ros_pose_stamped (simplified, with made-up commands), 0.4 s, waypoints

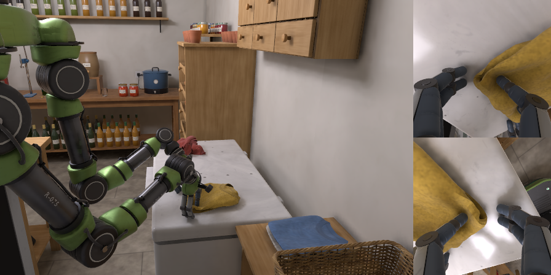R 472 232 871, 8 12 -99, -51 -85 -14, 49, tips 0 -33 146, 12 32 146, -12 34 146. L 455 379 872, 12 -9 -99, 80 -58 15, 49, tips 0 33 146, 12 -34 147, -12 -33 147. Base. Camera 376 -730 1484, 14 94 -32, 99 -14 1
right_pose: {position: {x: 0.4722, y: 0.2323, z: 0.8711}, orientation: {x: -0.962, y: 0.265, z: -0.021, w: 0.068}}
right_gripper: {position: 0.0491}
right_thumb: {thumb_x: 0.0000, thumb_y: -0.0333, thumb_z: 0.1457}
right_index: {index_x: 0.0115, index_y: 0.0322, index_z: 0.1464}
right_middle: {middle_x: -0.0115, middle_y: 0.0336, middle_z: 0.1464}
left_pose: {position: {x: 0.4554, y: 0.3792, z: 0.8716}, orientation: {x: 0.888, y: 0.453, z: 0.034, w: 0.066}}
left_gripper: {position: 0.0492}
left_thumb: {thumb_x: 0.0000, thumb_y: 0.0330, thumb_z: 0.1456}
left_index: {index_x: 0.0115, index_y: -0.0335, index_z: 0.1466}
left_middle: {middle_x: -0.0115, middle_y: -0.0331, middle_z: 0.1466}
base: {forward: 0.0000, left: 0.0000, turn_left: 0.000}

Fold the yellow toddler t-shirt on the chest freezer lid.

right_pose: {position: {x: 0.4767, y: 0.2390, z: 0.8663}, orientation: {x: -0.960, y: 0.264, z: -0.027, w: 0.091}}
right_gripper: {position: 0.0349}
right_thumb: {thumb_x: 0.0000, thumb_y: -0.0251, thumb_z: 0.1457}
right_index: {index_x: 0.0115, index_y: 0.0243, index_z: 0.1464}
right_middle: {middle_x: -0.0115, middle_y: 0.0276, middle_z: 0.1463}
left_pose: {position: {x: 0.4616, y: 0.3748, z: 0.8676}, orientation: {x: 0.886, y: 0.452, z: 0.045, w: 0.090}}
left_gripper: {position: 0.0344}
left_thumb: {thumb_x: 0.0000, thumb_y: 0.0248, thumb_z: 0.1456}
left_index: {index_x: 0.0115, index_y: -0.0257, index_z: 0.1465}
left_middle: {middle_x: -0.0115, middle_y: -0.0254, middle_z: 0.1464}
base: {forward: 0.0001, left: -0.0002, turn_left: 0.000}
